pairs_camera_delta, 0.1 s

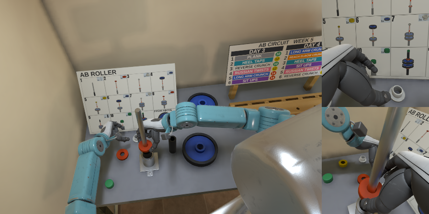R -59 140 830, -27 83 48, -73 -50 46, 29, tips 14 15 124, 15 75 125, 6 45 62. L -158 113 955, 58 27 77, 45 68 -58, 31, tips 15 -15 124, 15 -79 125, 6 -44 74. Base. Camera 1683, -5 -63 -78

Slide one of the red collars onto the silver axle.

R: position x=+1 y=+16 z=+19 rotation rx=+0.1 ry=+0.0 rz=+0.1 grip=-15 thumb thumb_x=+1 thumb_y=+19 thumb_z=-4 index index_x=+2 index_y=-19 index_z=-4 middle middle_x=+0 middle_y=+0 middle_z=+1 | L: position x=+0 y=+0 z=+0 grip=+1 thumb thumb_x=+0 thumb_y=+1 thumb_z=+0 index index_x=+0 index_y=+0 index_z=+0 middle middle_x=+0 middle_y=+0 middle_z=+0
